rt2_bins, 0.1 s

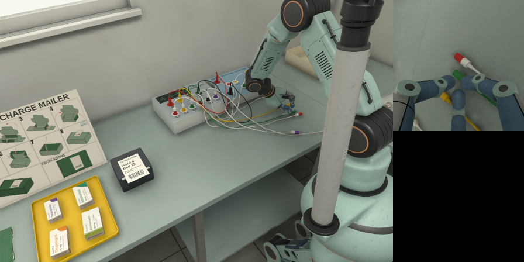R 370 -155 40, -21 -68 -70, 20 67 -71, 9, tips 0 -14 145, 10 6 144, -11 6 144. Base. Camera -297 667 785, 67 -35 -65, -51 -86 -6

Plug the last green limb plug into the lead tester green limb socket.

0 128 126 124 128 128 127 220 128 128 128 128 128 128 128 128 128 128 128 128
